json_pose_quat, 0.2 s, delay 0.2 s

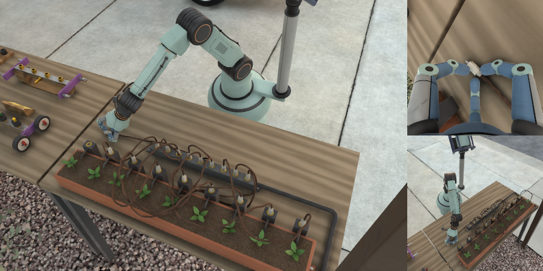R 464 -363 864, 13 -56 -82, -20 80 -57, 22, tips 0 -19 132, 16 9 133, -17 9 133. Base. Camera 1096 414 1908, -57 -30 -77, -43 90 -3
{"arm": {"position": [0.464, -0.363, 0.864], "rotation": [0.031, -0.114, 0.947, -0.298], "gripper": 0.022, "thumb": [0.000, -0.019, 0.132], "index": [0.016, 0.009, 0.133], "middle": [-0.017, 0.009, 0.133]}, "base": [0.000, 0.000, 0.000]}

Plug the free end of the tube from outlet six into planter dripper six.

{"arm": {"position": [0.464, -0.365, 0.854], "rotation": [0.030, -0.112, 0.947, -0.299], "thumb": [0.000, -0.018, 0.133], "middle": [-0.017, 0.010, 0.133]}}
